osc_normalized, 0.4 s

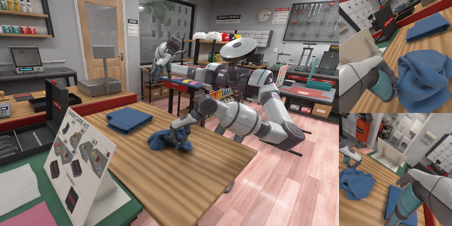R 646 -251 323, 0 0 -100, 100 0 0, 119, tips 21 -14 152, 30 130 154, 6 130 155. L 827 73 82, 0 0 -100, -69 72 0, 0, tips 21 -40 153, 29 -61 154, 6 -58 153. Base. Camera 1432 557 572, -67 -63 -39, -69 72 5

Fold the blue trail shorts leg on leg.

[0.000, 0.000, 0.000, 0.000, 0.000, 0.000, -1.00, 0.000, 0.000, 0.000, 0.000, 0.000, 0.000, 0.000, 0.000, 0.000, 0.015, 0.042, 0.326, 0.009, 0.006, 0.122, 1.00, 0.000, 0.000, 0.000, 0.000, 0.000, 0.000, 0.000, 0.000, 0.000, 0.000, 0.000, 0.000]
